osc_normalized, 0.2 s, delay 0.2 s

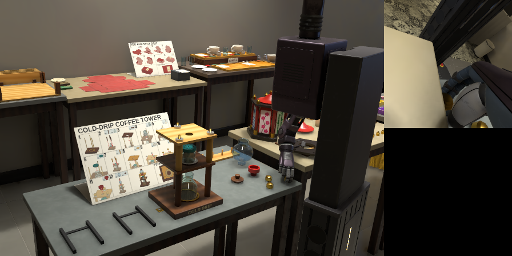R 216 -338 16, 1 0 -100, -58 82 -1, 24, tips 13 19 105, 20 55 105, 5 55 106, -9 34 55, -18 33 50. Base. Camera -463 1128 777, 61 -72 -33, -76 -65 3

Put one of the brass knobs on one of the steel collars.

[0.004, 0.002, 0.045, 0.000, 0.000, 0.000, 0.81, 0.001, -0.006, -0.002, 0.000, -0.004, -0.006, 0.000, -0.004, -0.006, 0.000, 0.000, 0.000, 0.005, 0.000, -0.009, 0.000, 0.000, 0.000]
